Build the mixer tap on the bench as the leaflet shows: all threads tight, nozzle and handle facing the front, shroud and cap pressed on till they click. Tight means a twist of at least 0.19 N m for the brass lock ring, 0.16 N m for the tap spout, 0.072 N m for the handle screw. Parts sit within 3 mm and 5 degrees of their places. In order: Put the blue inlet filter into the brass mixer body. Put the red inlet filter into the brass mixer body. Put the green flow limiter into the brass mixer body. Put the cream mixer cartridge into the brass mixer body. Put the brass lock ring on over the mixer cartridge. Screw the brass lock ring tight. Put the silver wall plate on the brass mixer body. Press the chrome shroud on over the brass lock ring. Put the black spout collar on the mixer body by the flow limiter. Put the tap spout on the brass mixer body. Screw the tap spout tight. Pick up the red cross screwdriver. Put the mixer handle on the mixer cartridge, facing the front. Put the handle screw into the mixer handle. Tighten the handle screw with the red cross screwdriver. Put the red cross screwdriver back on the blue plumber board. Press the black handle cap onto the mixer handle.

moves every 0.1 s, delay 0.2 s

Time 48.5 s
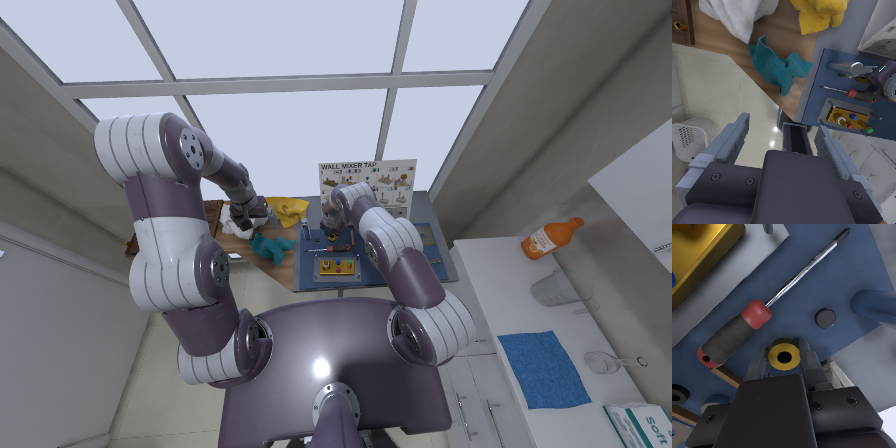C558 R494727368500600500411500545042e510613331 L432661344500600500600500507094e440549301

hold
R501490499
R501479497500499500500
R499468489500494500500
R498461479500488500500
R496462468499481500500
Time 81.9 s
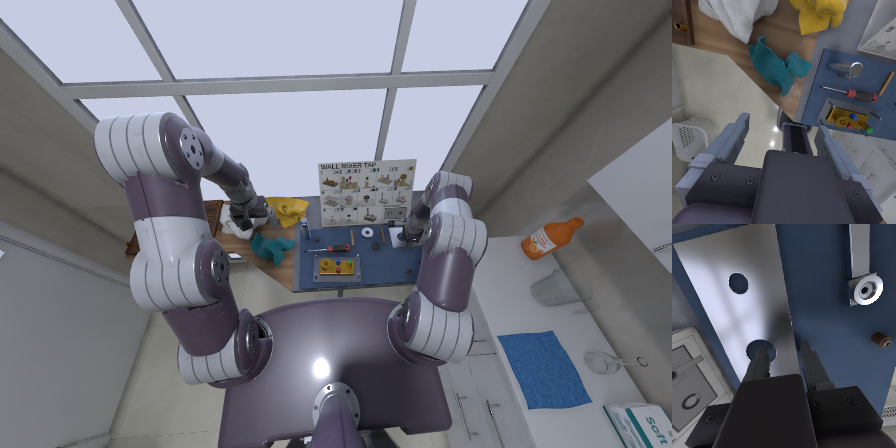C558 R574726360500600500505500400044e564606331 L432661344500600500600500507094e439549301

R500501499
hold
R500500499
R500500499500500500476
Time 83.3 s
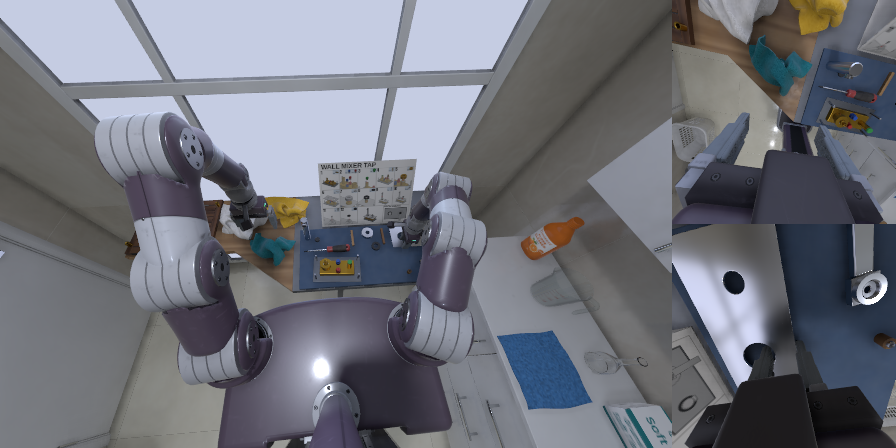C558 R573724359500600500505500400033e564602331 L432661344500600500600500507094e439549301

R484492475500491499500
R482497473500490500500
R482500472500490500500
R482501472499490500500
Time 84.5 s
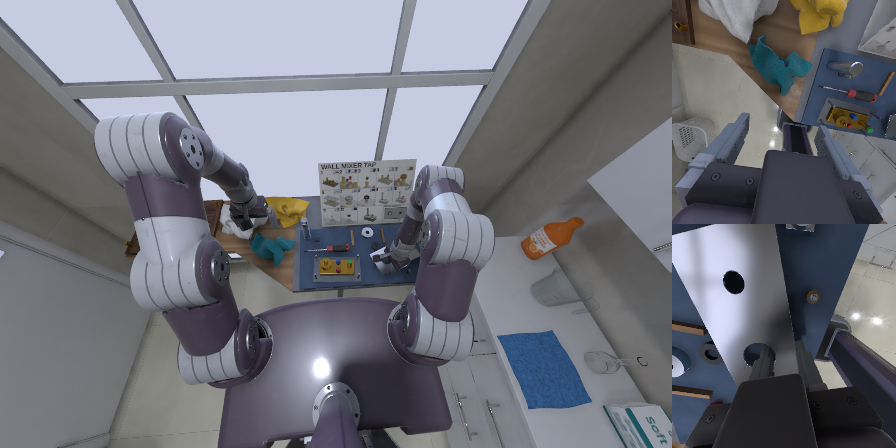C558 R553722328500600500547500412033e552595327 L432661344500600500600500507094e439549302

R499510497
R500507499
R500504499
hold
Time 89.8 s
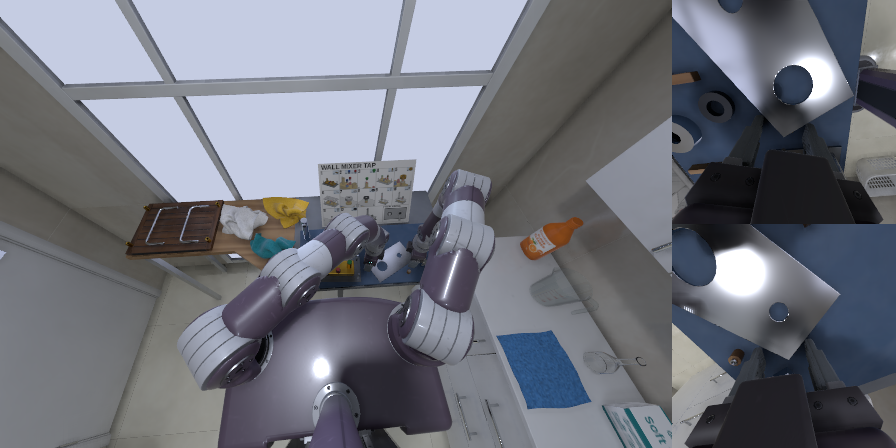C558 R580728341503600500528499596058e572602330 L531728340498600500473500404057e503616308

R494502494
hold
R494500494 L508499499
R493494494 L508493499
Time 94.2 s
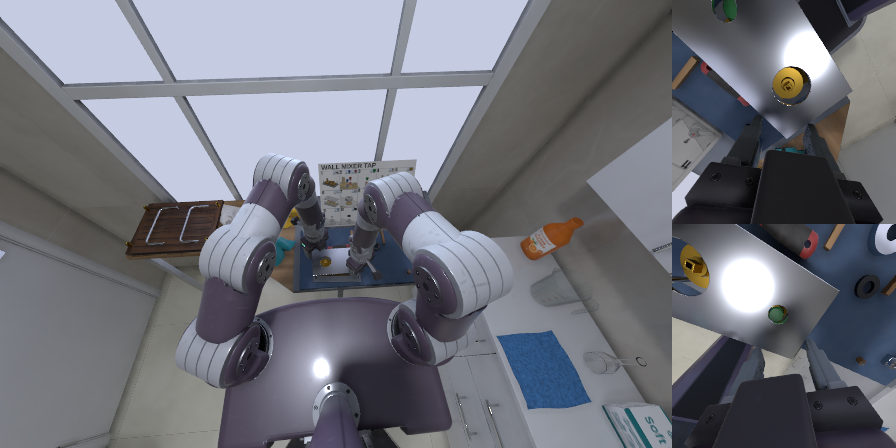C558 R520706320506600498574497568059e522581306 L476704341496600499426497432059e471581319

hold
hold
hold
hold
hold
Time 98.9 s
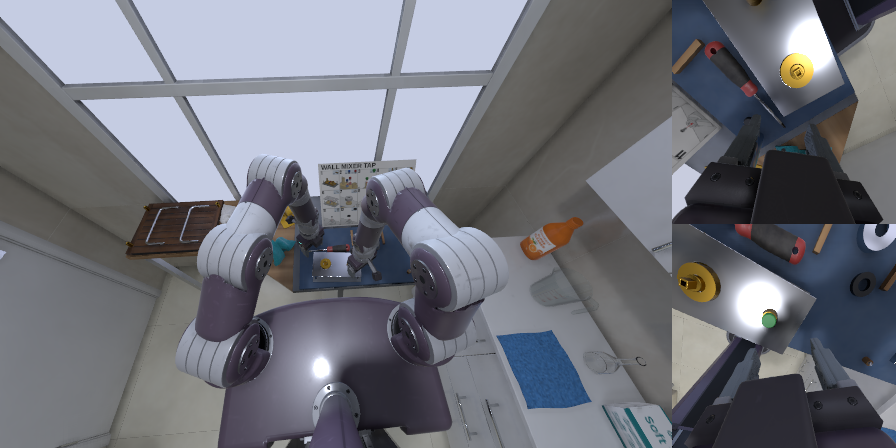C558 R522704328501600500583499555073e525579312 L470700346500600501439501421064e464578321

R515496556500519499500 L461459502499464500500
R516499556501519500500 L461460502499463501500
R516504555501518500500 L461461503499463501500
R516511552501518499500 L461462503499463501500
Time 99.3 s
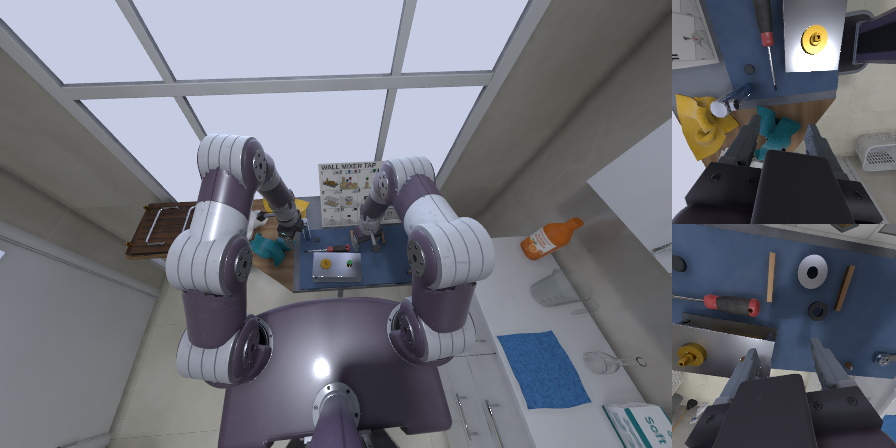C558 R528702352501600499595499530073e532582321 L453682347501600500489500401064e451563314

R513520544502515499500 L462463502499465501500
R510527533502511500500 L465466502499468501500
R506526518501507500500 L473474502500475501500
R503521506 L483482500500484501500
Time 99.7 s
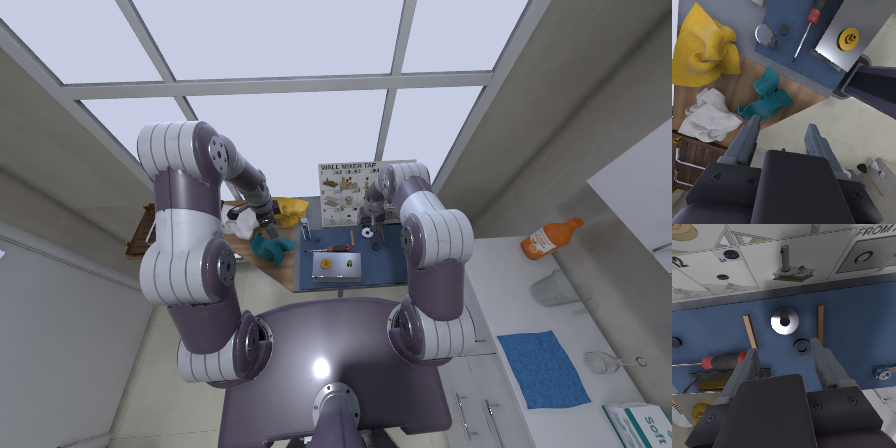C558 R534711371502600499600498508073e536597329 L437666348500600500541500409064e442554306

R501511501 L492490499499492500500
L497497499
hold
hold
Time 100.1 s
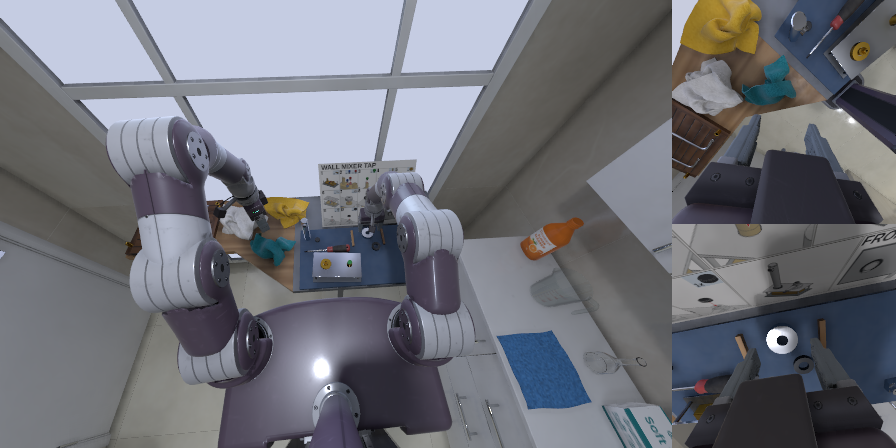C558 R535716373502600499600498506073e536603331 L432662349500600500555500416064e439552304

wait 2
L501499499
hold
L501499499
hold
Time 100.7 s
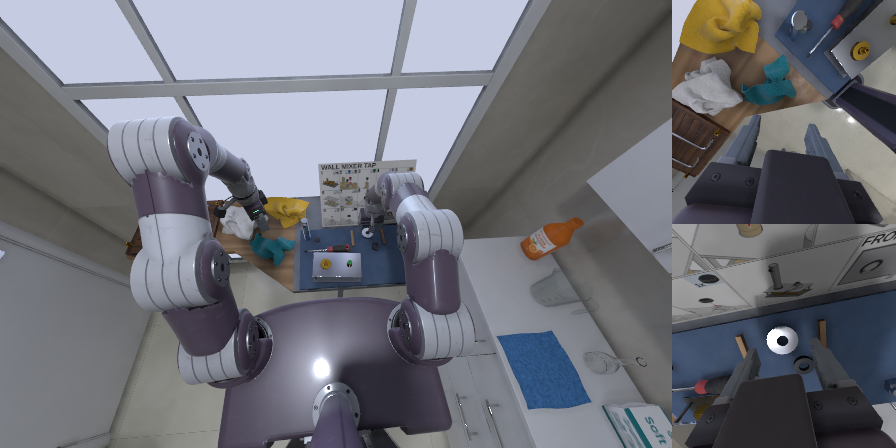C558 R535716373502600500600498506073e536603331 L432662349500600500554500416064e439552304

hold
R500506499
R499513500501500501500
R499517500501500502500
R500518500
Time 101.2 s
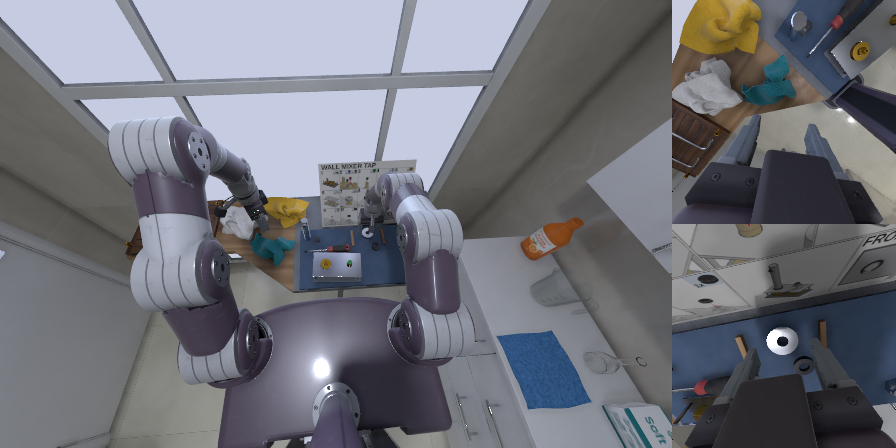C558 R535719373502600500600498506073e536606331 L432662349500600500554500416064e439552304

R500516499
R500511499
R500505499
hold
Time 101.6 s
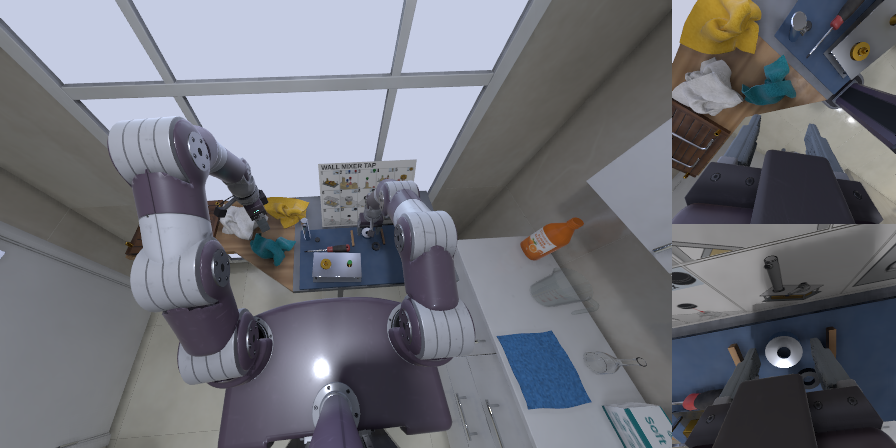C558 R534726373500600500600500506073e536613332 L432662349500600500555500416064e439552304

hold
R500499498500500500469
hold
hold
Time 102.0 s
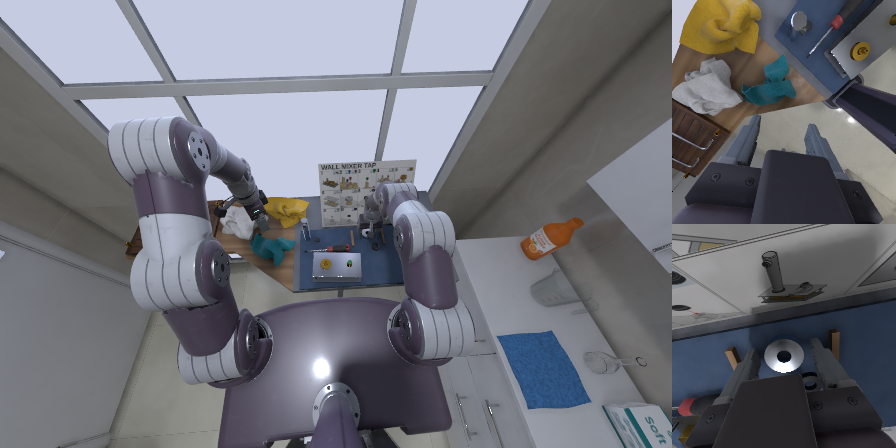C558 R534727373500600500600500506068e537613332 L432662349500600500555500416064e439552304

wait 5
R501499500
hold
hold
hold
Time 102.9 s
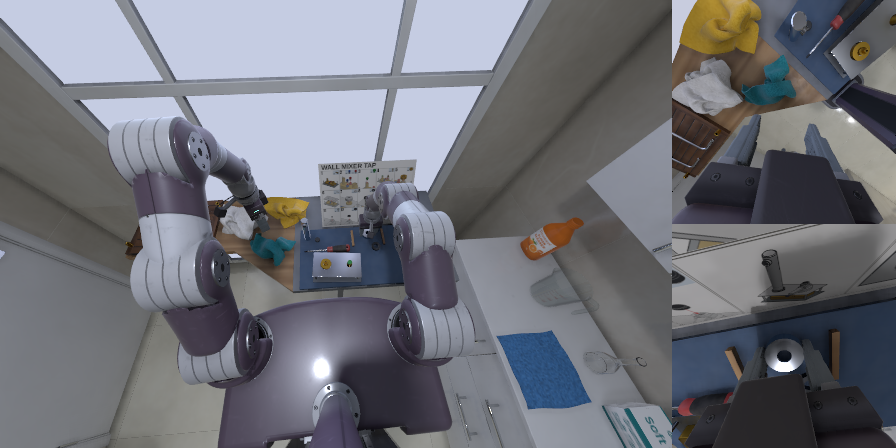C558 R535727373500600500600500506051e537614332 L432662349500600500555500416064e439552304

R499487498
R497474495
R488465487 L500499498
R477461477
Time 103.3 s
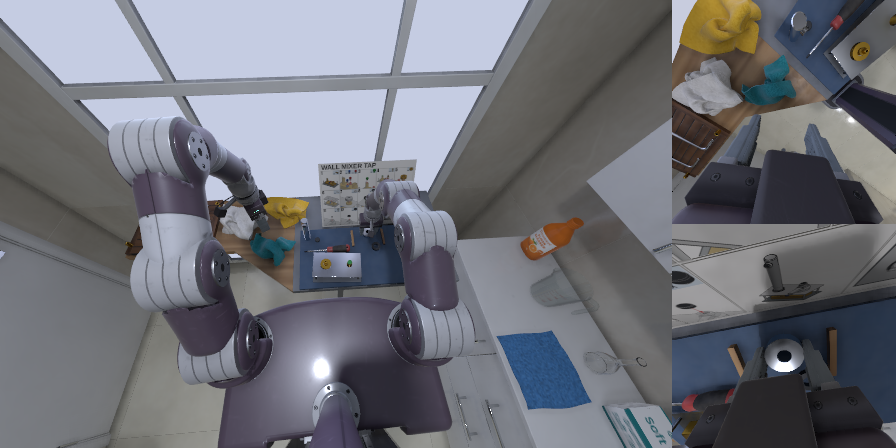C558 R534722373500600501600500506051e536608331 L432662349500600499555499416064e439552304

R467465468
R461473462
R458480459
R457484458
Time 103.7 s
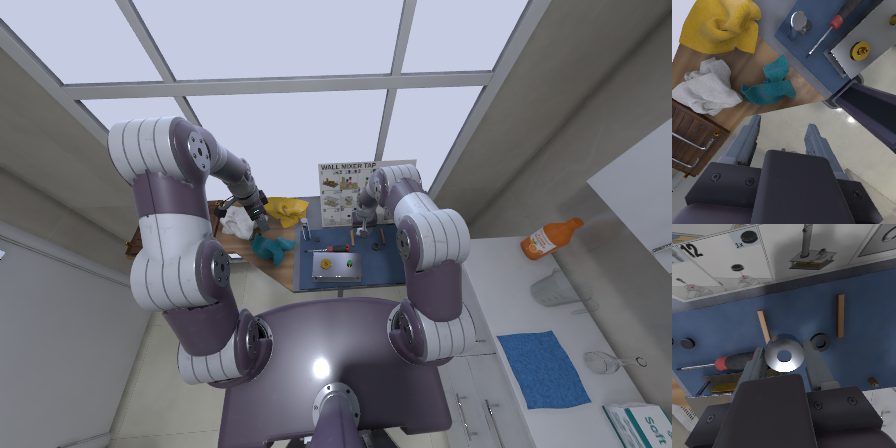C558 R521707361501600501600499506051e527590325 L432662349500600499554499416064e439552304

R456486457
R457488457
R458490458
R461494461
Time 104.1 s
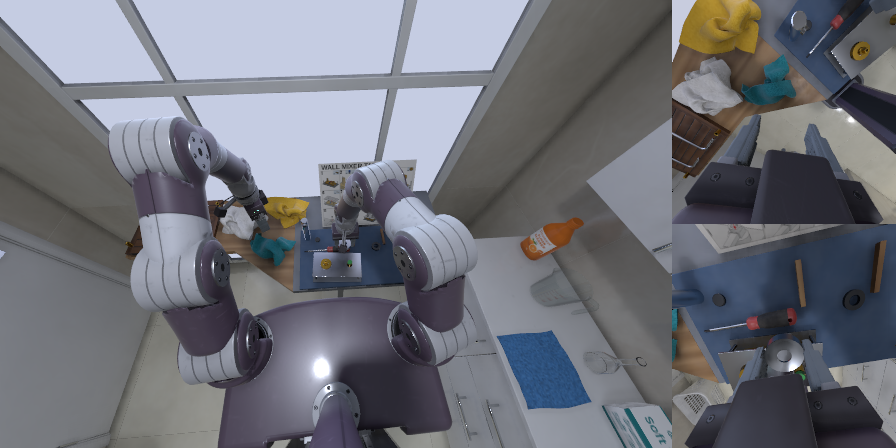C558 R502701343501600501600499506051e514581314 L432662349500600499554499416064e440552304

R472500472
R484506483499499502500
R493505492
hold
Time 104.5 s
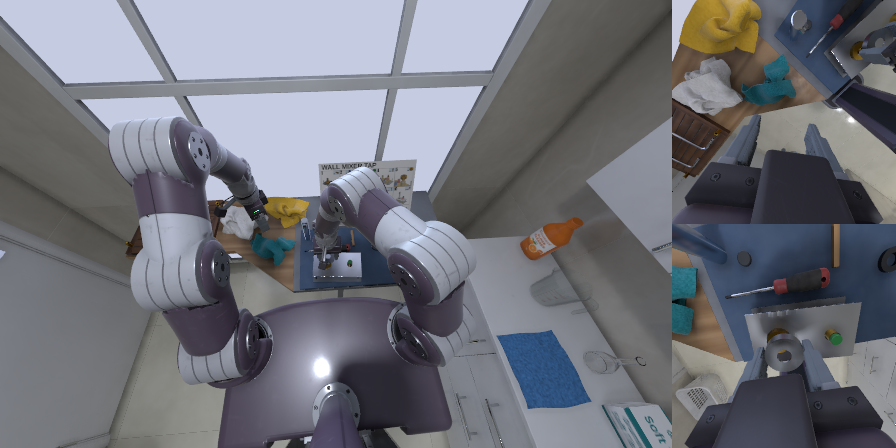C558 R489701331501600501600499506051e506580308 L432662349500600500554500416064e440552305

hold
hold
hold
hold
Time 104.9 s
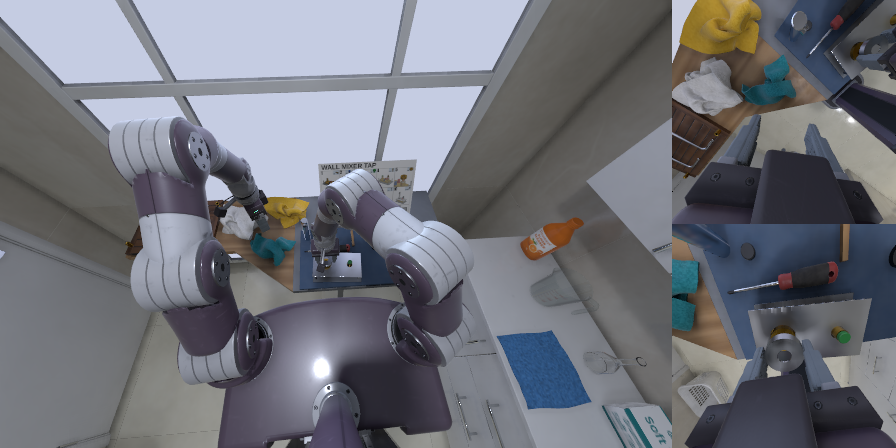C558 R488702330500600500600500506051e505580307 L432662349500600500555500416064e440552304

hold
R500501499
R499502499
R500503499
R501504499
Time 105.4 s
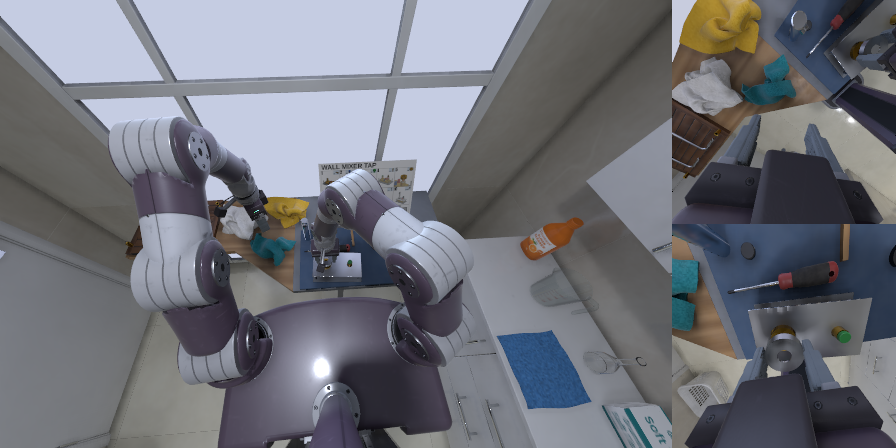C558 R488702330500600500600500507051e505581308 L432662349500600500555500416064e440552304

R501504499
R501504499
R501504499
R500504499
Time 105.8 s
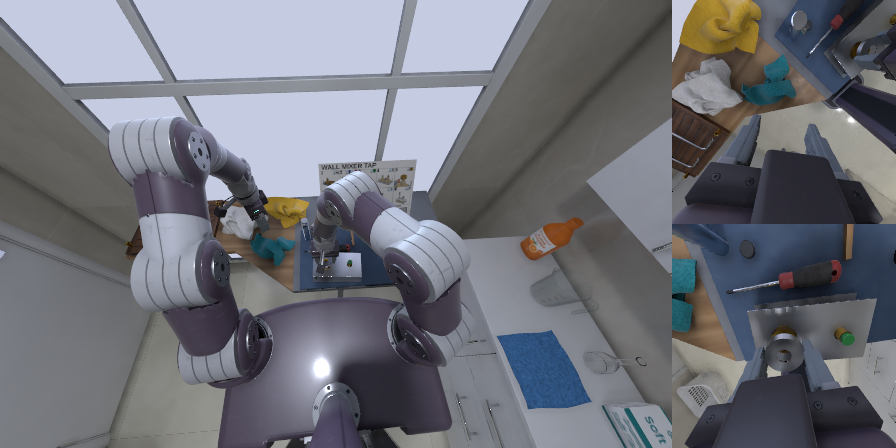C558 R488704330500600500600500506051e504583308 L432662349500600500555500416064e440552304

R500504499
R501504499
R501504499
R501504499
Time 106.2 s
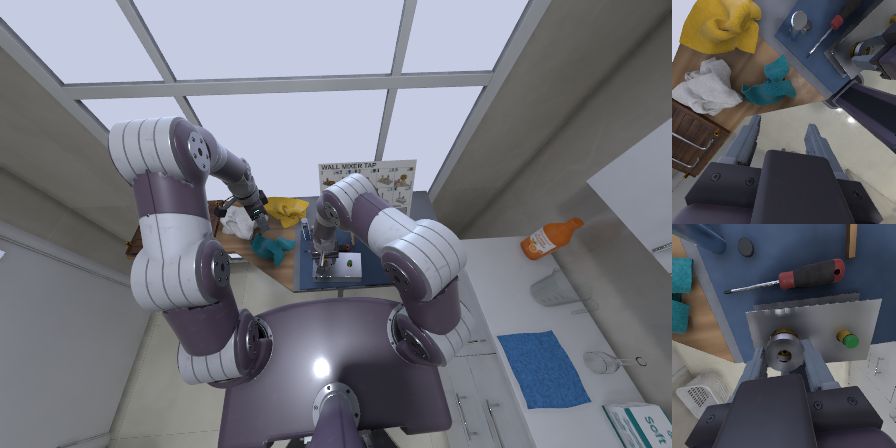C558 R488707330500600500600500507051e504585309 L432662349500600500555500416064e440552304

R501504499
R501504499
R501504499
R501504499
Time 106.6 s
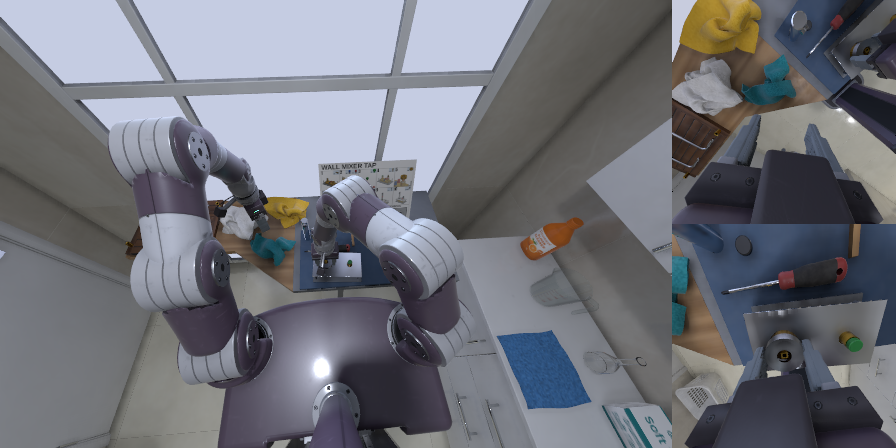C558 R488709330500600500600500506051e503587309 L432662349500600500555500416064e440552304

R500504499
R501505499
R501505499
R501504499
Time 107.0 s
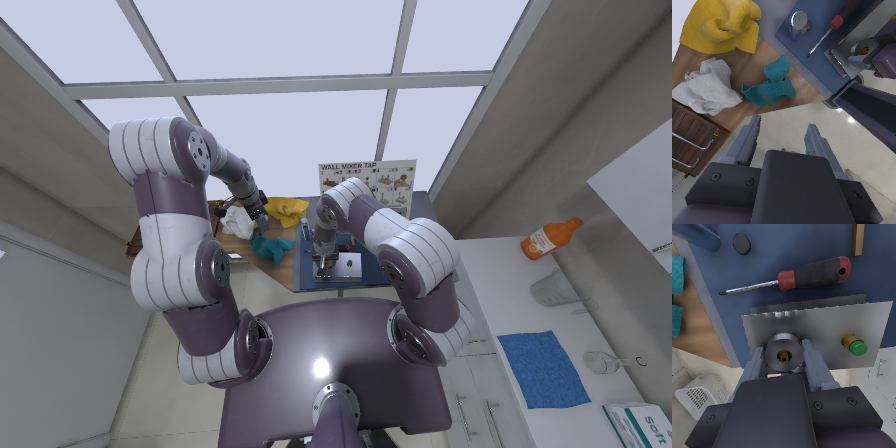C558 R488711330500600500600500507051e503589310 L432662349500600500555500416064e440552304

hold
R501502498
hold
hold
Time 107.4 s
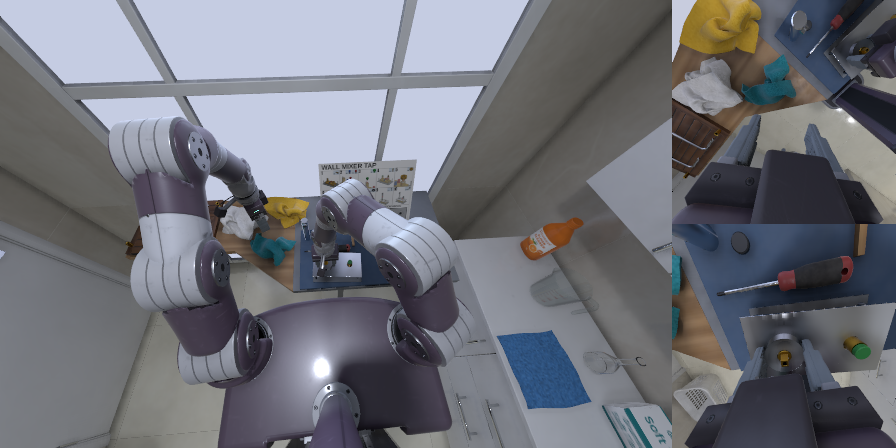C558 R488712331500600500600500507051e503590310 L432662349500600500555500416064e440552304

R501501498
R501500499500501500514
R501499499
hold
hold
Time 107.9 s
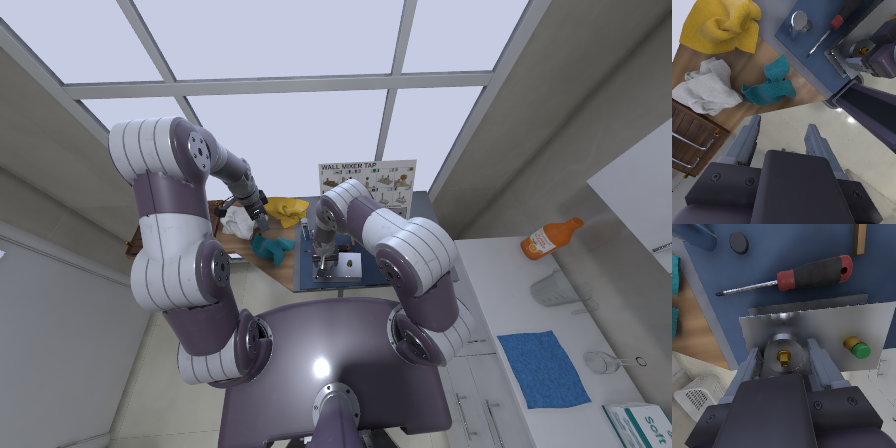C558 R488712330500600500600499506065e503590310 L432662349500600500555499416064e440552304

R501498499
R501489500
R503480502500501500496
R513481513500506500500
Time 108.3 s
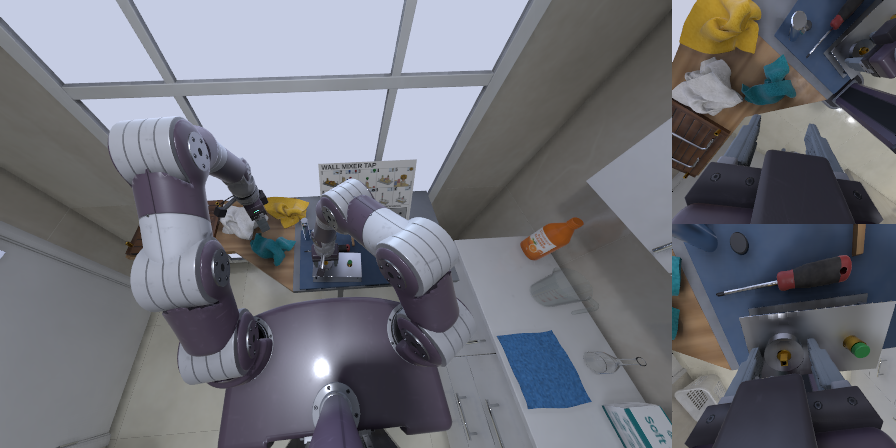C558 R488710331500600501600500506065e503588310 L432662349500600500555499416064e440552304

R524488526500512500500
R533499536500516500500
R540508540500519500500
R546512537500520500500
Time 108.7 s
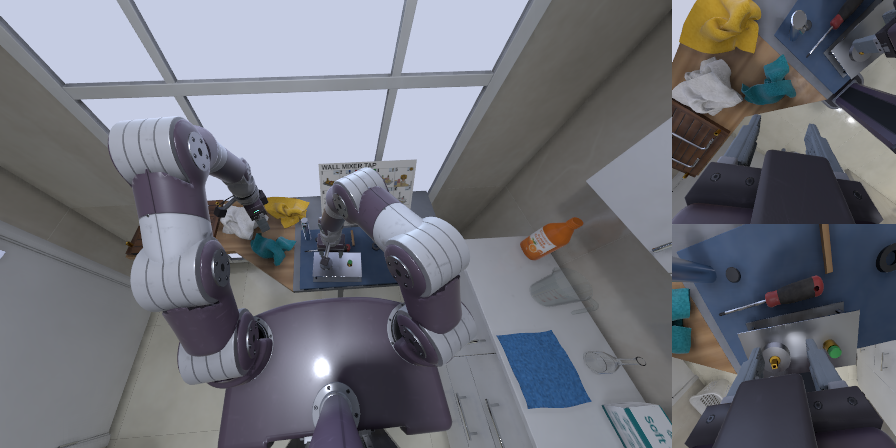C558 R497705341500600500599500490061e511585315 L432662349500600500555500416064e440552305

R550513531500521500500
R555513521501522499500
R558513513501521499500
R557513507501520499500
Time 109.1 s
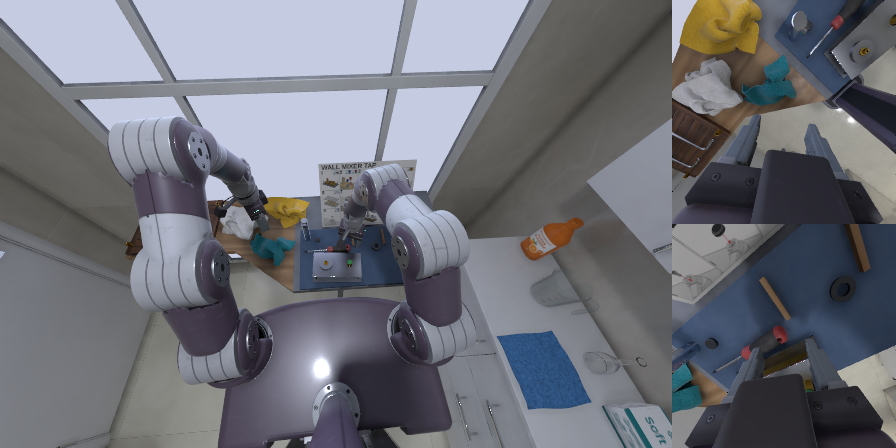C558 R519711354499600500591500459061e526591324 L432662349500600500555500416064e440552304

R553511504501518499500
R541508501501513499500
R527506500500509499500
R513503499500505499500
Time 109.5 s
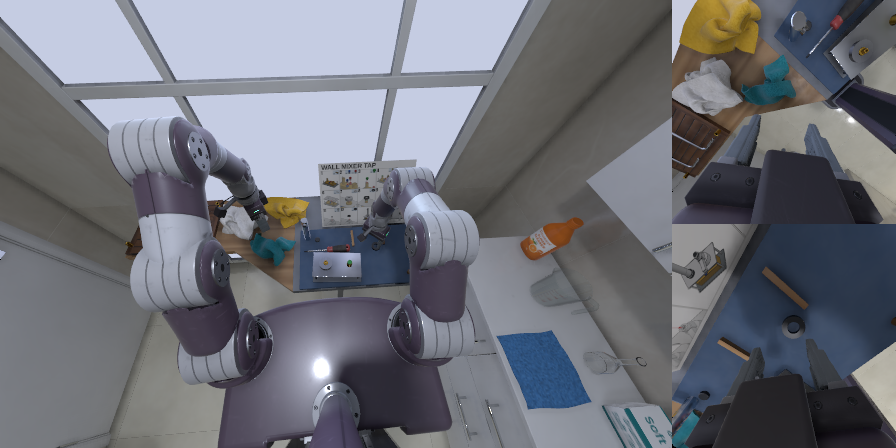C558 R540716357499600500578501437061e540595327 L432662349500600500555500416064e439552304

hold
hold
hold
R499510499
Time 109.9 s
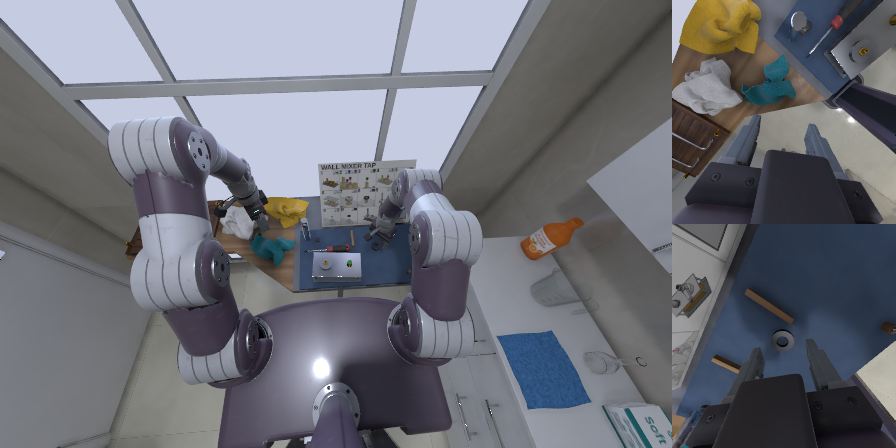C558 R544717357500600500575500433061e543596327 L432662349500600500554500416064e439552304

R498521499
R498523499
R498519499
R499511499
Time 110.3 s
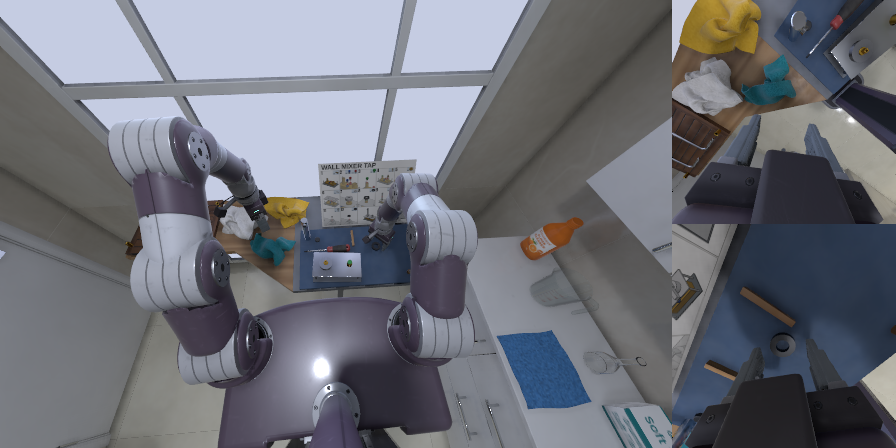C558 R543724357500600500575500434061e542603328 L432662349500600500554500416064e439552304

R500504499
R500500499
hold
R500499499500500500469
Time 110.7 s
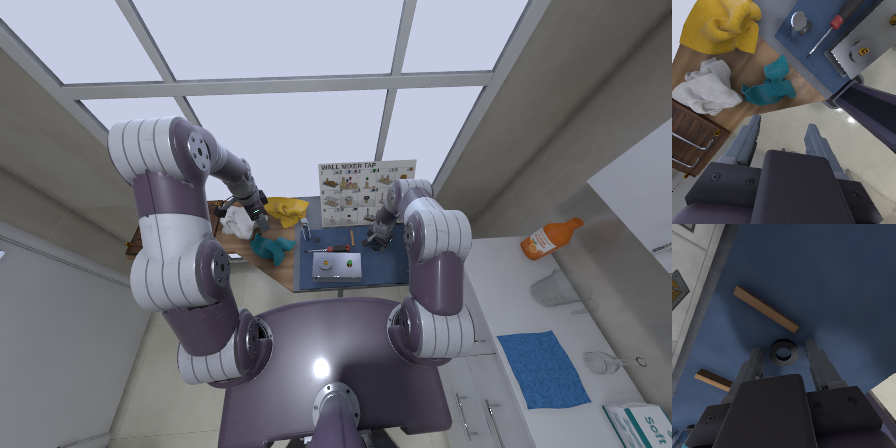C558 R543728357500600500575500434061e542606329 L432662349500600500555500416064e439552304

hold
hold
hold
hold
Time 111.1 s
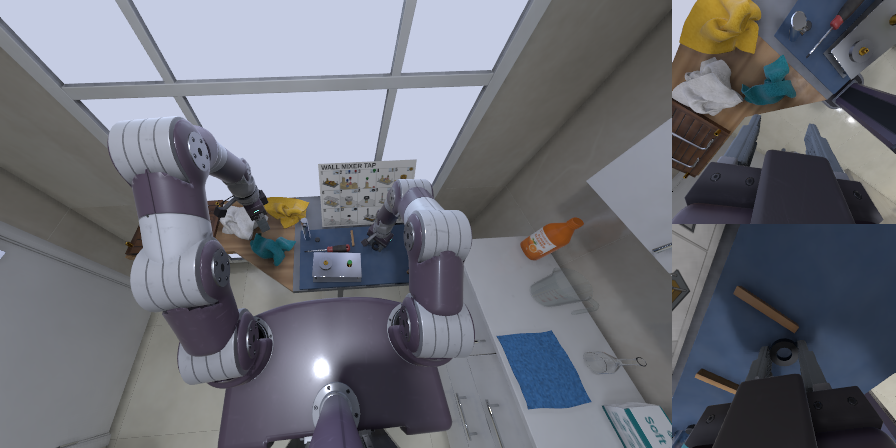C558 R543728357500600500575500434038e542606329 L432662349500600500555500416064e439552304

hold
R500490499
R498478498500498500500
R491468492500494500500
R484462484500488500500
R475463476499481500500
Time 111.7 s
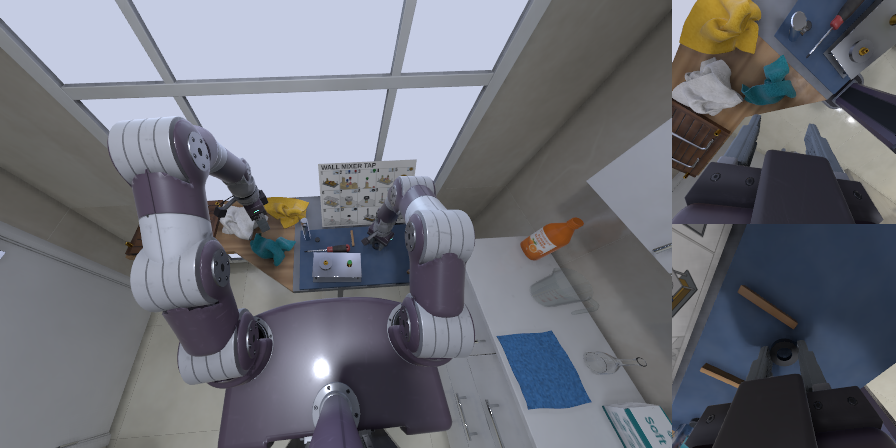C558 R542721356500600501576500435038e541598327 L432662349500600499554499416064e439552304

R467469470499476500500
R462477466499473500500
R461483465499472500500e473480479
R462488466499473500500e473486478
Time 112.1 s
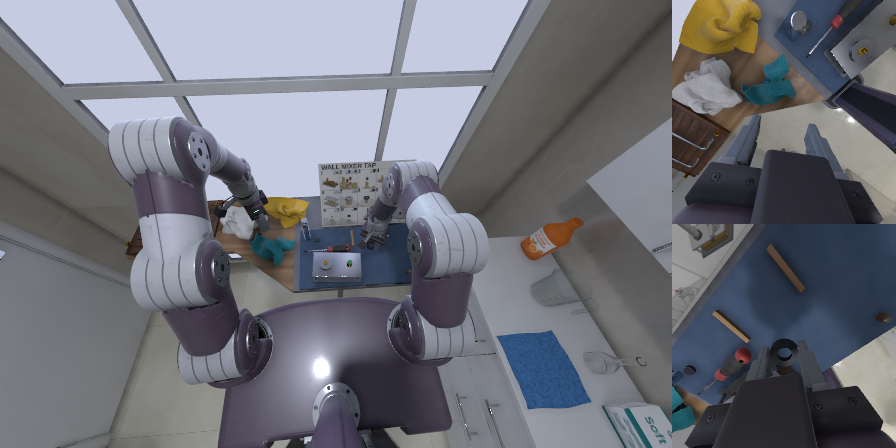C558 R530707346500600501592500461038e531583319 L432662349500600499554499416064e439552304

R465492469499475500500
R476499477499481501500
R486505486499489501500
R494505494
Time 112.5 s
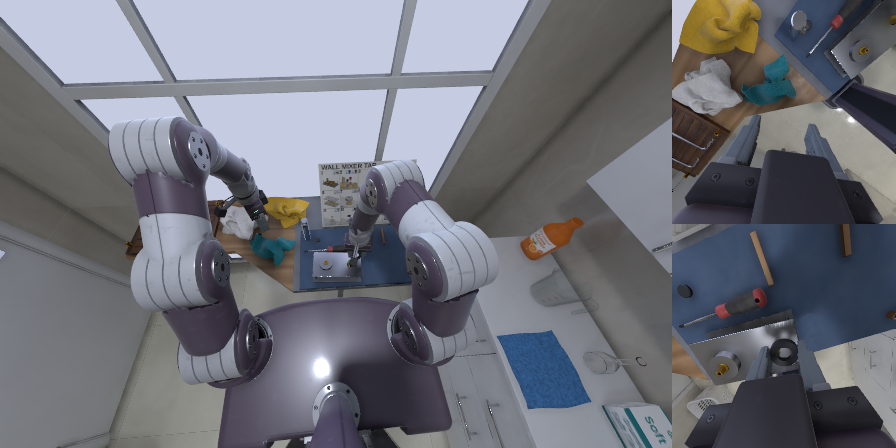C558 R514702333501600501600499499038e521578312 L432662349500600499554499416064e440552304

R499502498
hold
hold
hold
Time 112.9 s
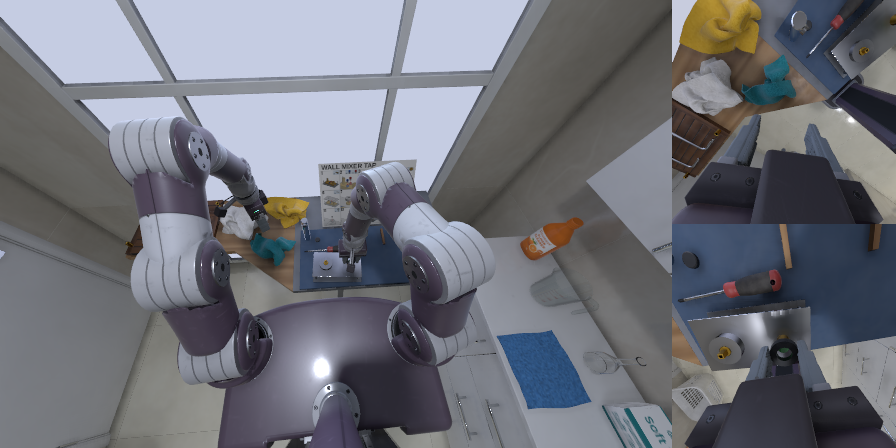C558 R512704330500600500600500506038e519580311 L432662349500600499555499416064e439552304

R500500498
R499501498
R499502498
R500504498500499500500
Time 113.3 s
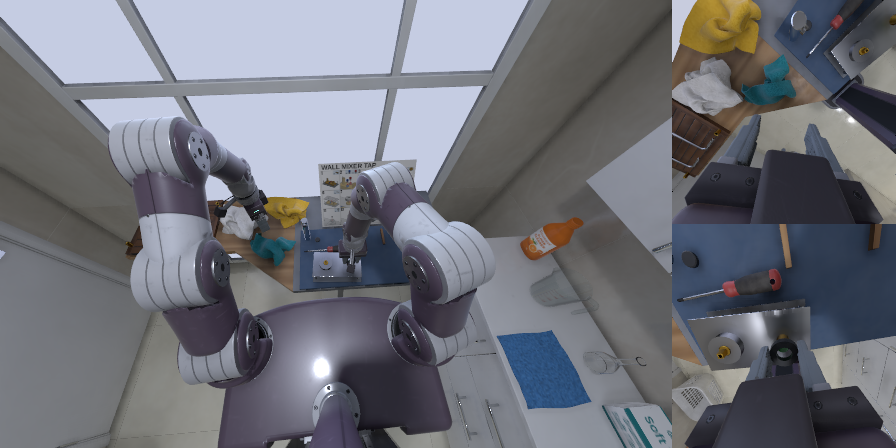C558 R512704330500600500600500505038e519580312 L432662349500600500555500416064e439552304

R500505498
R500505499
R500504499
R501505499
